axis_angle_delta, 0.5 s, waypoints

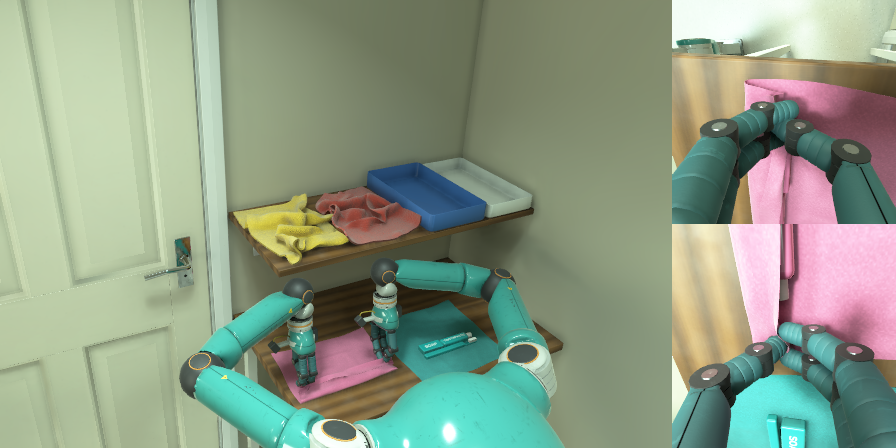R 462 -136 32, -16 2 -99, 99 -5 -17, 0, tips 0 -6 146, 12 4 147, -12 4 146. L 475 96 33, -16 1 -99, 99 -5 -16, 0, tips 0 -3 142, 12 3 144, -12 0 144. Base. Camera -562 653 1069, 76 -46 -46, -50 -86 4

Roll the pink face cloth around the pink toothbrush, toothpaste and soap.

right position: 0.6 -0.1 -0.2; rotation: -0.19 -0.98 -0.02 1.2; thumb: 0.0 2.2 -1.3; index: 0.0 -1.9 -0.9; middle: 0.0 -1.6 -0.8
left position: 0.5 0.0 -0.1; rotation: 0.02 -1.00 0.00 1.0; gripper: 0.0; thumb: 0.0 -1.3 -0.9; index: 0.0 1.1 -0.6; middle: 0.0 1.1 -0.6
base: 0.0 0.0 0.0
